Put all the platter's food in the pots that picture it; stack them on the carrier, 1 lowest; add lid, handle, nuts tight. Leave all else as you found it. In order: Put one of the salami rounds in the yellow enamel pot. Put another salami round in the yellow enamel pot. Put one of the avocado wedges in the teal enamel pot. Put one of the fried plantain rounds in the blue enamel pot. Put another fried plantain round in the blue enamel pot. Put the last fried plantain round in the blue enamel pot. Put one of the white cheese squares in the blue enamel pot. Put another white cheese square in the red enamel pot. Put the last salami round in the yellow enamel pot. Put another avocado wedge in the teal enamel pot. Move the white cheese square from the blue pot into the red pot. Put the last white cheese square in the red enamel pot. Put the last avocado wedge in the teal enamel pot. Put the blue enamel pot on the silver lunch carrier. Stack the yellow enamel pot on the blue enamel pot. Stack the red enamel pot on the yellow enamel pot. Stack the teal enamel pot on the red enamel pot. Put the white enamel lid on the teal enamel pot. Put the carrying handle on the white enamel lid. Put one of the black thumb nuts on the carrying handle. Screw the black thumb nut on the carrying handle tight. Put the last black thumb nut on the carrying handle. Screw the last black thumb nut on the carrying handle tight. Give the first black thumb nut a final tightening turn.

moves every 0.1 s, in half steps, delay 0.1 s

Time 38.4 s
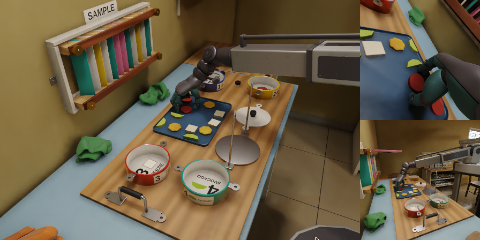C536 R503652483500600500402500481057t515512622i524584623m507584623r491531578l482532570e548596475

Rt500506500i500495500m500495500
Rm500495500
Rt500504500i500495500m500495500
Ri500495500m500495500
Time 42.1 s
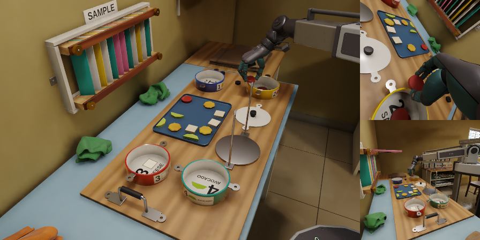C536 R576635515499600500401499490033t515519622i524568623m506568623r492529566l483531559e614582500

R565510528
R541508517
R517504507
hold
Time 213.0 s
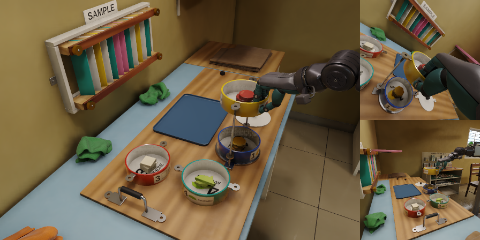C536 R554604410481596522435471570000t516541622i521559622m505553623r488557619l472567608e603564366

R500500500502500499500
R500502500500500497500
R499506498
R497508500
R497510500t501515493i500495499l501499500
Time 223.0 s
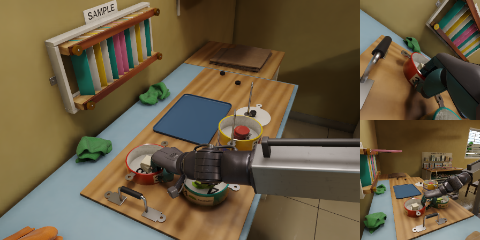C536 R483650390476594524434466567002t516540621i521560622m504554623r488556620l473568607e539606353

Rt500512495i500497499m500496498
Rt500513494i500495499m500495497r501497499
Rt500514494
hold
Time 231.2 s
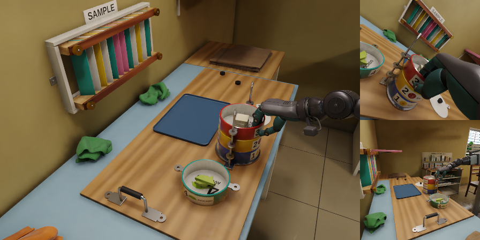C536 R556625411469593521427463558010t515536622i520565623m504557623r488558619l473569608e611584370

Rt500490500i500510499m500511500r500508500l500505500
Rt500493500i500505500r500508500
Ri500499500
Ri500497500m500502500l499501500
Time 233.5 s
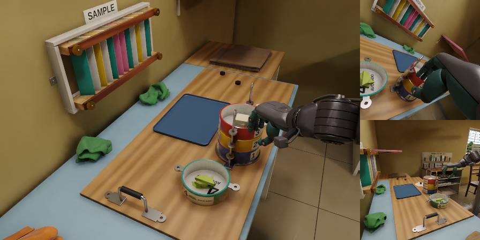C536 R546613386486594533466465587026t515527622i521568623m504568623r488568619l472571608e586575336

R428558454499520498500
R422562459499518498500
R422564462499518498500
R423564463499518498500
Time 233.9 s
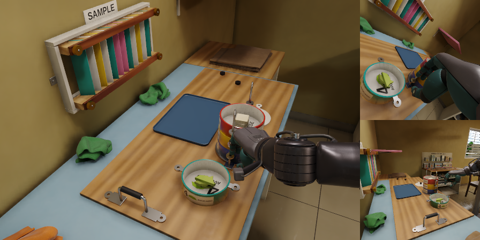C536 R531625376492594534480465592026t515527622i521568623m504568623r488568619l472571608e565585328

R427562465499518498500
R437552470497514500500
R452540478498510501500
R473522487500506500500
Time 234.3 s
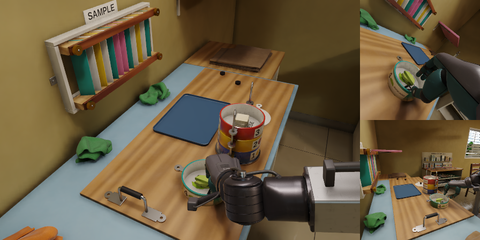C536 R517638369497594534491466594026t515527622i521568623m504568623r488568619l472571608e547595322

hold
hold
hold
hold
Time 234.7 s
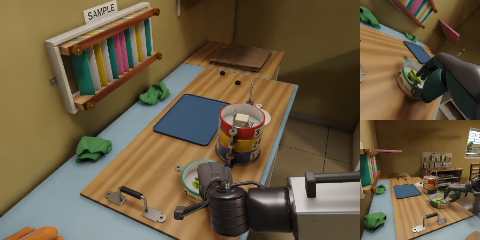C536 R514639368497594534493465594026t515527622i521568623m504568623r488568619l472571608e545596321

hold
R500500503
hold
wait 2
R500512500
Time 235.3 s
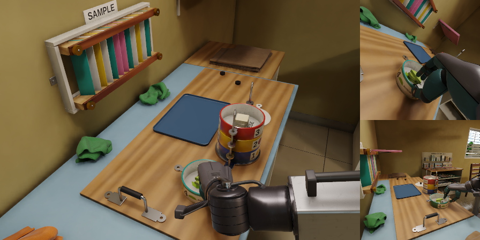C536 R515639368497594534493466594026t515527622i521568623m504568623r488568619l472571608e545596322

R500524500
R500536500
R498540501
R498536501
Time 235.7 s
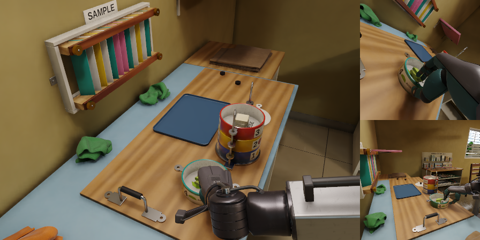C536 R515645368497594534493465594026t515527622i521568623m504568623r488568619l472571608e545602322

R501528502
R501514502
hold
Rt500501500m500498500r500499500l500499500
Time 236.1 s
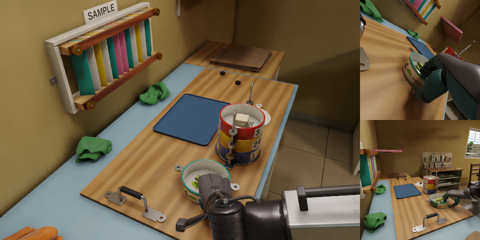C536 R515650369497594534493465594026t515527622i521568623m504568623r488568619l473571608e545605322

Rt500505500i500497500m500495500r500496500
hold
Rt500505500i500497500m500495500r500496500
Rt500504500i500497500m500495500r500496500
Rt500504500i500497500m500495500r500496500
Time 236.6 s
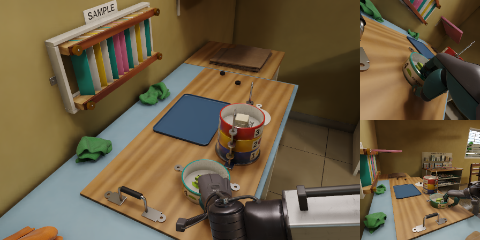C536 R515650369497594534493466594017t515531622i521565623m504563623r488564619l473571608e545605322

Rt500504500i500497500m500495500r500496500
Rt500504500i500496499m500495500r500496500
Rt500503500i500501500m500495500r500496500
Rt500504500m500495500r500496500
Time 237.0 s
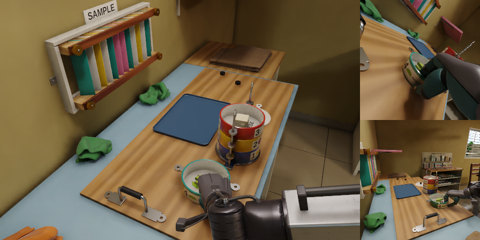C536 R515650369497594534493466594008t515536622i521562623m504557623r488559619l473570608e545605322

Rt499500500m500499500r500496500l500499500
Rt500506497i500497499m500498498r500499500l500498500
Rt501513494i500493498m501496497r500497499
Rt502517492i500491498m501495497r500496499
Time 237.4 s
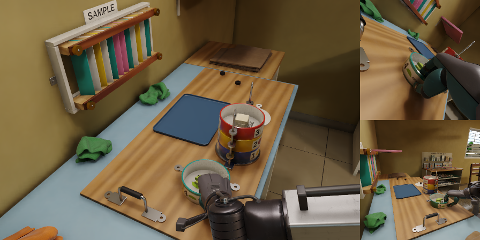C536 R515650369497594534493466594003t516539621i521561622m504555623r488557620l473570608e545605322

Rt502515494i500494499r500496498l500498500
Rt501514494m500495498r500496498l500497500
hold
Rt501511495i500495498m500496498r501498499
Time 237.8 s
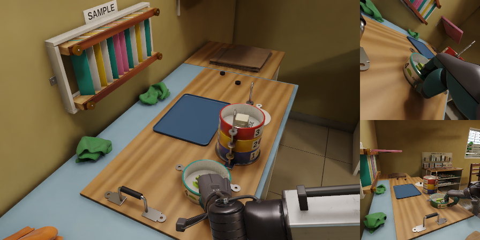C536 R515650368497594534493466594003t516539621i521561622m504554622r487555619l473568608e545605322

Rt500509497i500497499m500498499r501499500
R498498501
R498480501
R500462500500500500500r500498499
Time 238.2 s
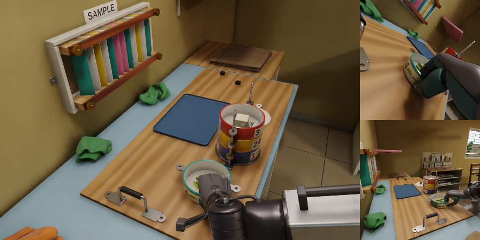C536 R515648369497594534493466594003t516539621i521561622m504554622r488556619l473568608e545604322

R501452502500498500500
R504452505500492500500
R507452508502480499500t500511495i499493498m501497498
R511450509502470499500t500513494i499492498
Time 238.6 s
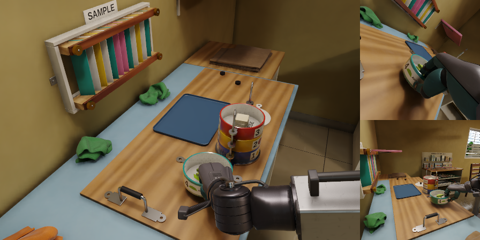C536 R515639369496594533489467594004t516539621i521562622m504554622r488555619l473567608e547597322

R512448511501466502500t500514493m500496498
R512446514501464502500t500514494
R513446515501462502500
R513446515501462502500
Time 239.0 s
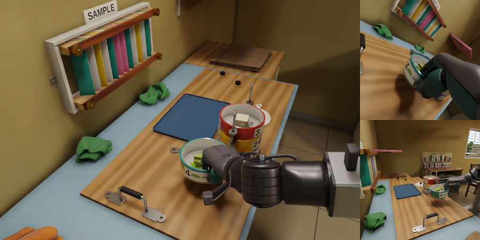C536 R518627372486594531462466586003t516539621i520561622m504554622r488555619l473567608e563585328

R513448515501462502500
R513446515500462500500
R513446515500462500500
R513446515501462502500
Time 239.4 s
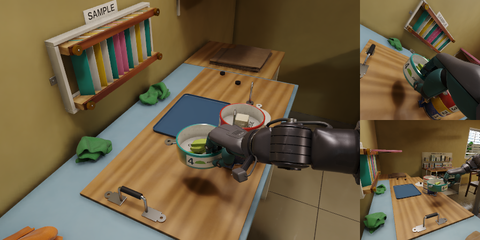C536 R520615375478594525439467572003t516539621i520561622m504554622r488555619l473567608e574575337

R513448515501464502500
R513448515501464502500
R513448518502462499500
R513448518502462499500
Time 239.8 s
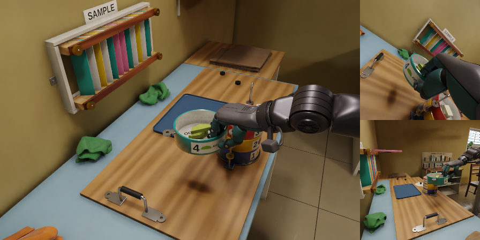C536 R523604378472594518422467552003t516539621i520561622m504554622r488555619l473567608e583566346

R514452519501462502500
R516458521500462503500
R518462524500462500500t500513495m501497499
R524464527500462500500
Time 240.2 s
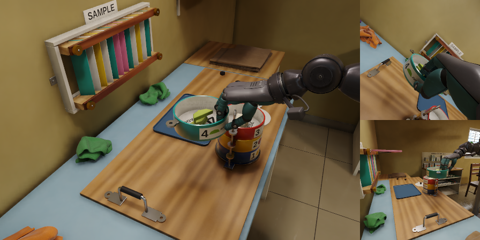C536 R527595382468594510410466528003t516539621i520561622m504554622r488555619l473567608e590558359

R535464541498466501500
R550464557498470501500
R562476571500474500500
R569490580500476500500
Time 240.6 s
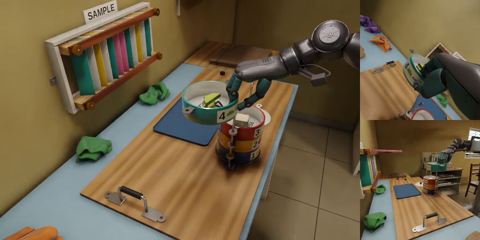C536 R537588393466594502406466507003t516539621i520560622m504554622r488555619l473567608e598552377

R572500583500478500500
R572506583500482500500
R571512582500488500500
R568514579
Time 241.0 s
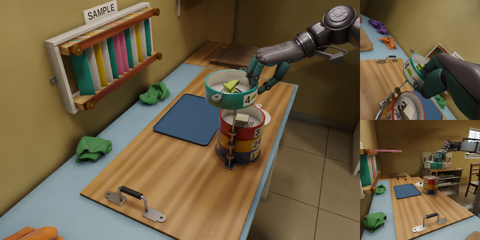C536 R553589411466594498406466495003t516539621i520560622m504554622r488555619l473567608e610553397

R558514566
R543512550
R522506526
hold
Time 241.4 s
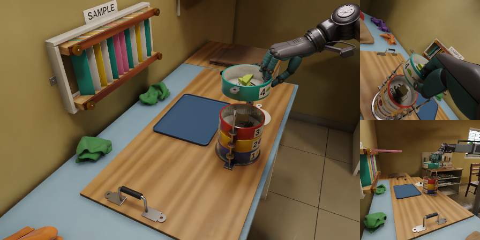C536 R563591423466594498406466494003t516539621i520561622m504554622r488555619l473567608e618555407

hold
hold
R499498498
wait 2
R497498497t499513495r500498499
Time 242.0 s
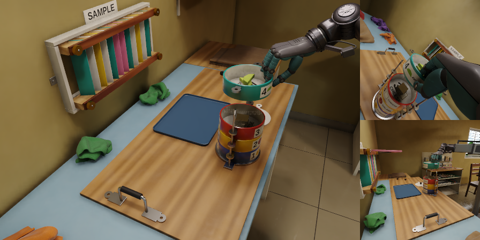C536 R563591422466594498406466494003t516539621i520560622m504554622r488555619l473567608e618555407

hold
hold
hold
R497512500501494504500
R496526498501488507500
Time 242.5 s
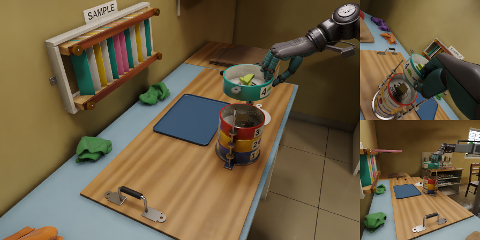C536 R563591422466594498406466494003t516539621i520560622m504554622r488555619l473567608e618555407

R497536500500490506500
R497540500
R497542500
R499538498501500502500
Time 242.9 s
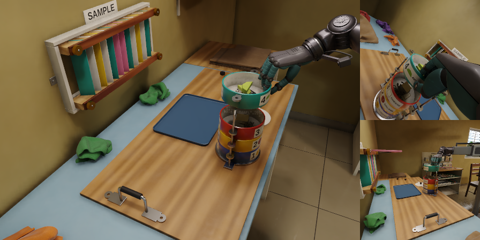C536 R562600422463593496408463489003t515539621i520560622m504554622r488555619l473567608e618564410

R499522498
hold
hold
hold
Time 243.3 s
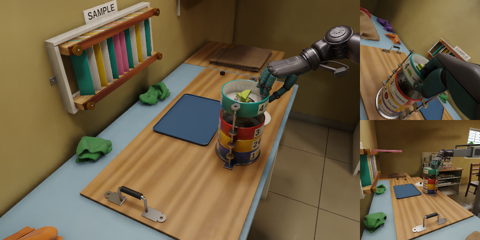C536 R562604422463593496408463488003t515539621i520560622m504554622r488555619l473567608e618567410

R499500498500500500500
R499502498499500498500
R497504500
R497508500
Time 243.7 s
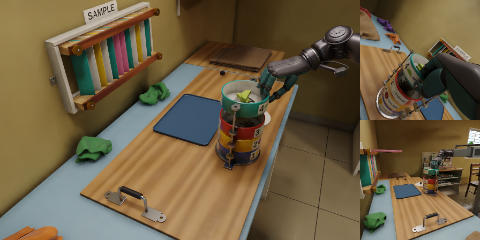C536 R562604422464593496407464489003t515539621i520560622m504554622r488555619l473567608e618567410

R499510498
R499512498
R499512498
R499510498
